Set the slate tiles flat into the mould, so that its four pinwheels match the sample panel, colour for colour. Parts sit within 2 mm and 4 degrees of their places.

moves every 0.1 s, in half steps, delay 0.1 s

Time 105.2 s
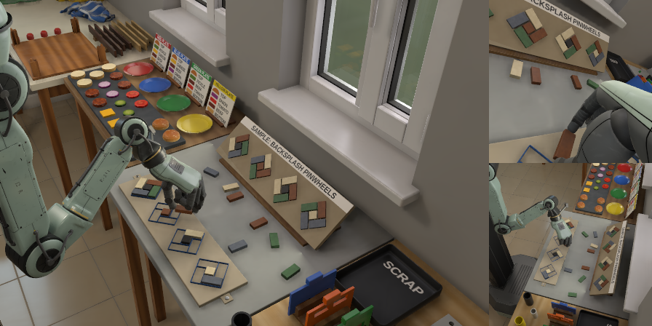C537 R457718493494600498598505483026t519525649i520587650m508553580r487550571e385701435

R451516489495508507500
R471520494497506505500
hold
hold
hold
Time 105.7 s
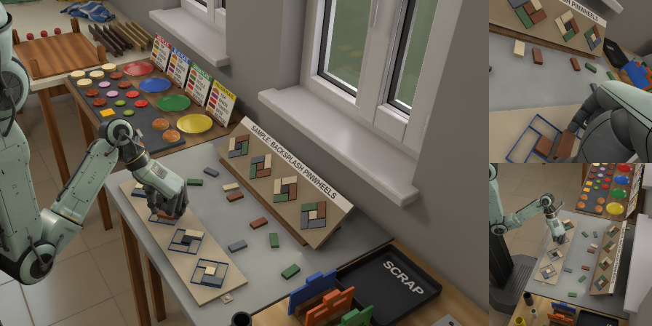C537 R450721492491600496597508478026t519525649i520587650m508553580r487550571e383700431

hold
R500506500
R498512501
R497512500
R500510500
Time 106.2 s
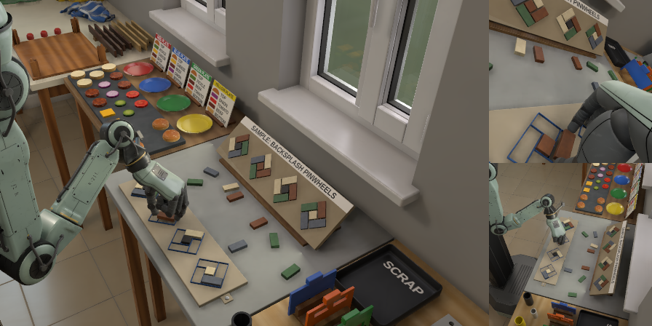C537 R449723492491600496597508478026t519525649i520587650m508553580r487550571e383700431

R504506502
R504504502502500499500t500504500i500496500
R499506498509500489500t500501500i500499500
R495508494514500483500t500499500i500501500
R495504494511500488500
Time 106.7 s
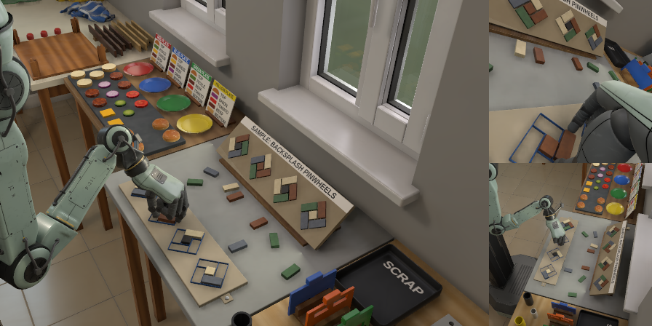C537 R450725492498600502598502479027t519523649i519587650m508553580r487550571e379700425

Ri500501500
Rt500499500i500501500
Rt500497500i500503500
Rt500496500i500503500
Ri500503500
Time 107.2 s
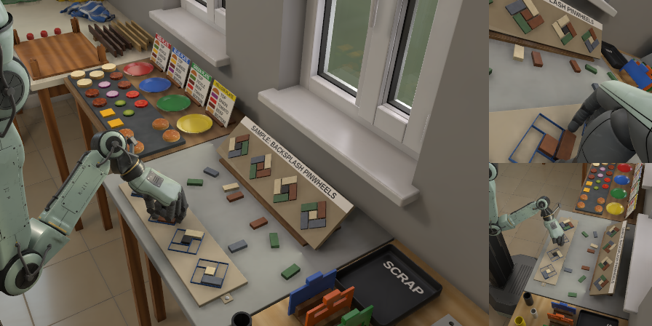C537 R450725492499600504598501479032t519521649i519590650m508553580r487550571e378699423

R500500500m500500503r500499503
Ri500501500m500500506r500499505
Ri500501500m500500507r500499506
Rm500500505r500499505
hold
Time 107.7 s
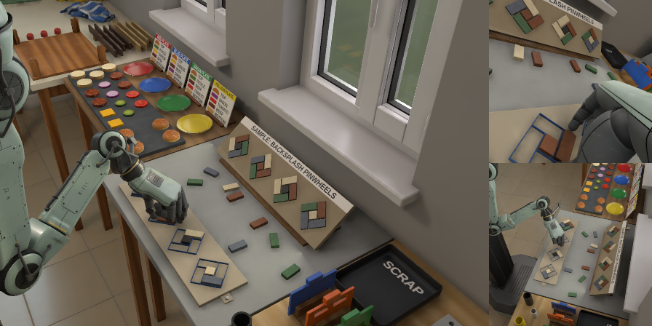C537 R450725492499600504598501479034t519519649i519592650m508553588r487548578e378699423

Rr500500501
R500498500m500500501
R500482500r500500501
R501468504
R508468525502498499500
R518476551
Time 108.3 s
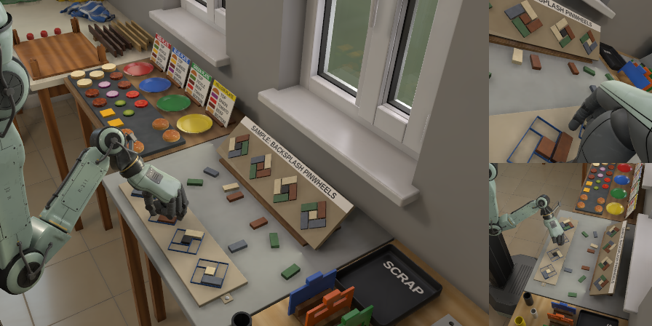C537 R450720493500600504598501479034t519519649i519593650m508552589r487548580e381700427

R527488580500496500500
R533496599502494499500
R535496605503494497500
R535490602503494497500
R532488594
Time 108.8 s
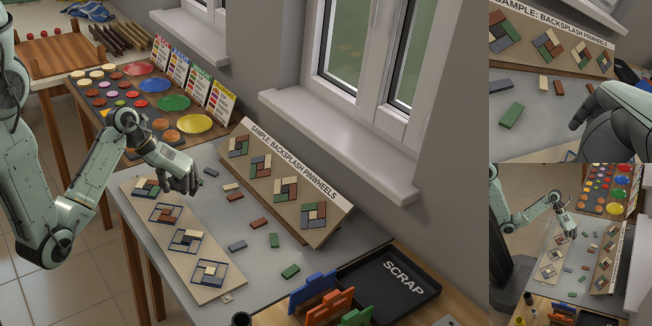C537 R458717517501600505599500483034t519519649i519593650m508552589r487548580e393700449

R528490584502496499500
R521492564503496497500
R515494542504496499500
R507498520
hold
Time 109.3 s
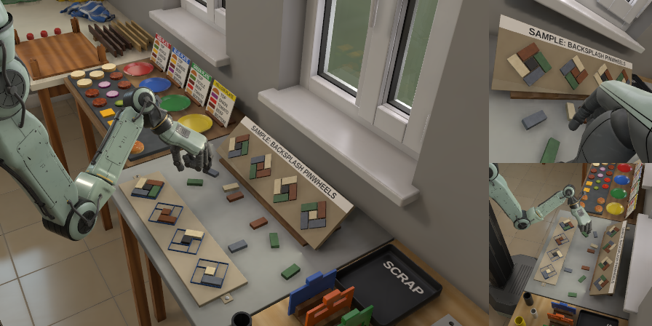C537 R464715535502600507599499487034t519519649i519593650m508552589r487548580e399697462

hold
hold
hold
R502510499e500510500
R502526499e500526500
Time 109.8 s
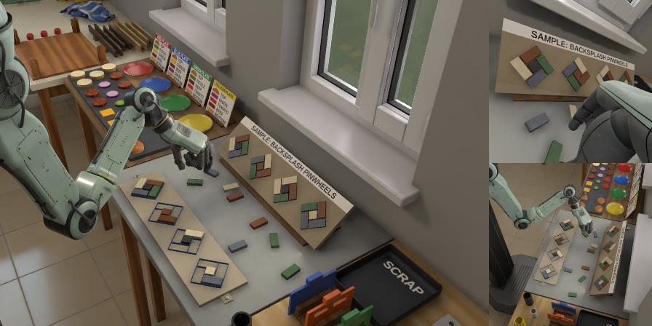C537 R464716535502600507599499487034t519519649i519593650m508552589r487548580e399698462

R499538498e500538500
R500536500e501540502
R500526500e500530503
R500510500
hold
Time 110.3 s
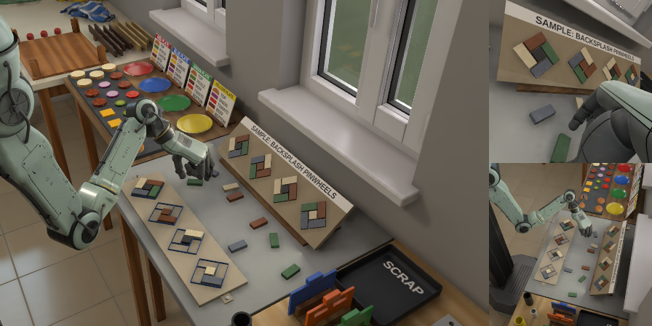C537 R464724535502600507599499487034t519519649i519593650m508552589r487548580e399706462

hold
hold
R500504500
R500512500500494500500
R500518497500488500500t500502500i500498500
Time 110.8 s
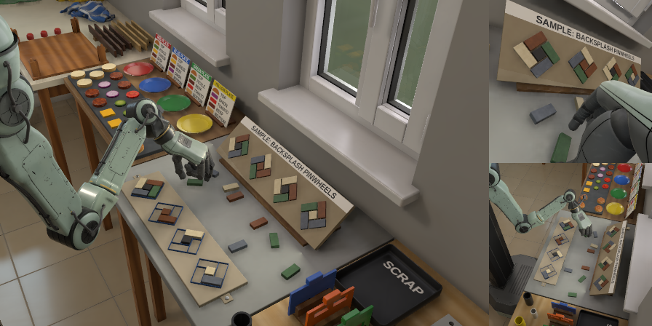C537 R464725535502600507599499488034t519519649i519593650m508552589r487548580e399706461

R500518497500490500500t500501500i500499500
R500514500t501505500i501496500m500500499r500500499
Rt500501500i500499500m500500501r500501500
Rm500500501
Rt501505500i500496500m500500499r500500499
Rm500499496r500500496
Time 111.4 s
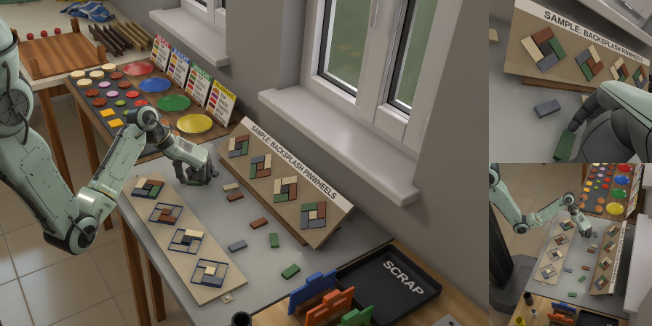C537 R464728535501600507600500493031t519521649i520590650m508552590r487549580e398707459

R500504500499500498500t501506499i500495499
Rt500506499i500496499m500500496r500500496
Rm500500496r500500497
Rr500500497
Rm500501497r500501498
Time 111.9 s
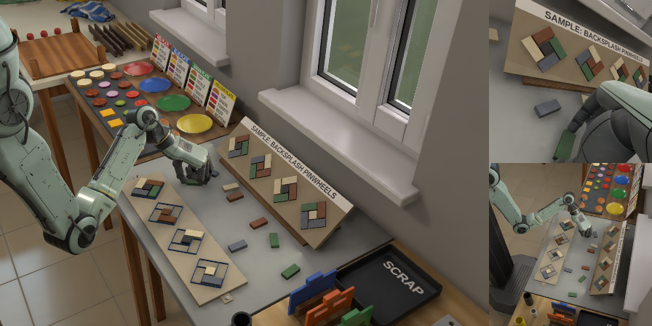C537 R464728535501600507600499493027t519523648i520586649m508552583r487549574e398707459

Rr500501498
R501494502m500501498
R501476502
R496464493500492500500
R487464479498476501500
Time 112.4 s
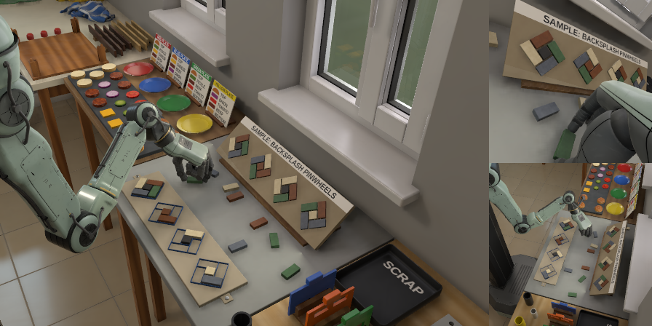C537 R464723535501600507600499495026t519524648i520587649m508553580r487550571e398707460

R477470462496460501500
R470476447494446502500
R466484442494438502500
R464494441494436502500
R462500441494434502500
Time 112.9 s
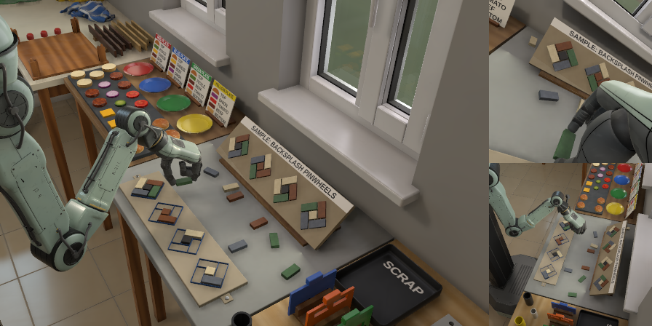C537 R456718521497600501589502545026t519524648i520587649m508553580r487550571e392709444

R463500442493434501500
R463500442494436500500
R463502442494436500500
R464502444493438498500
R468502448493444498500
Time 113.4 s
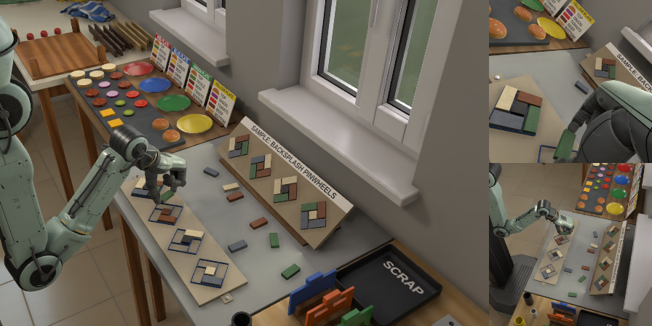C537 R445718504501600494546505589026t519524648i520587649m508553580r487550571e382709434

R473508457494454500500
R481518469496466501500
R490518482497480500500
R496510493
hold
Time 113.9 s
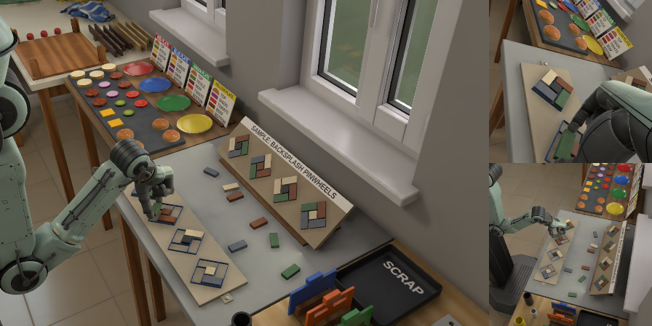C537 R441721497504600492520507598026t519524648i520587649m508553580r487550571e377709432

R500500500498500501500
hold
hold
R500506500500502500500
R501512502
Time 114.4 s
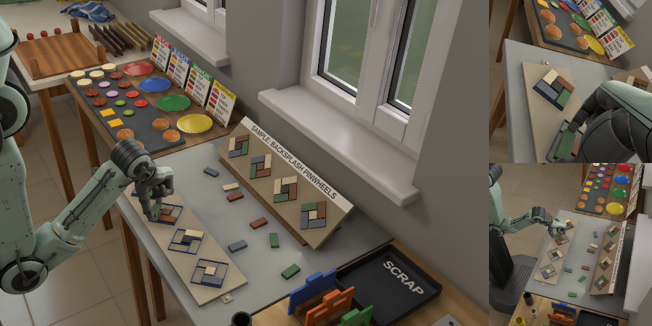C537 R441721497503600492521507598026t519524648i520587649m508553580r487550571e377709432

R501514502
R500510500
R497506503
R498504504503500500500t500503500
R502506499509500508500t500501500i500499500
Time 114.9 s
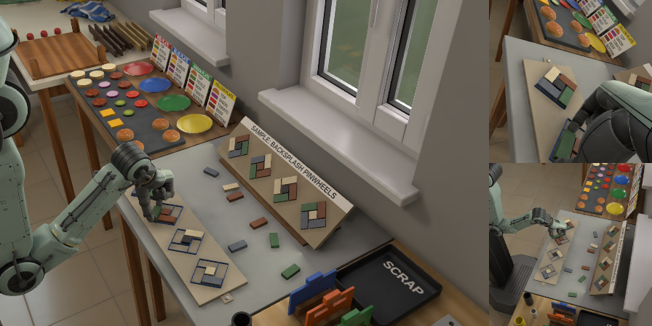C537 R440724497503600493521507598027t519524649i520587649m508553580r487550571e375708431

R505506493517500514500t500499500i500501500
R503504495512500511500
R502502499t500499500i500501500
R500500500500500500500t500499500i500501500
Rt500497500i500503500
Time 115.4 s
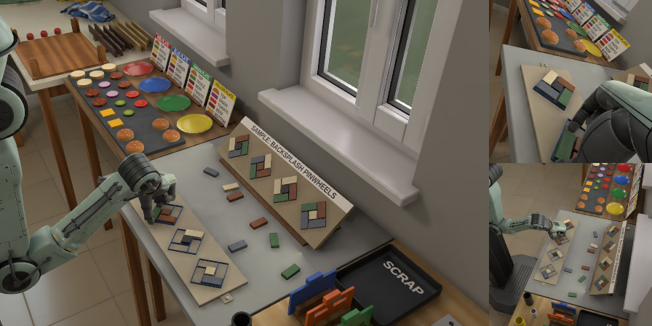C537 R441725497496600501521500598029t519523649i519588649m508553580r487550571e374708432

R500500500m500500502r500500502
Ri500503500m500499505r500499505
Rm500500507r500499506
Rt501499500m500500506r500499505
hold
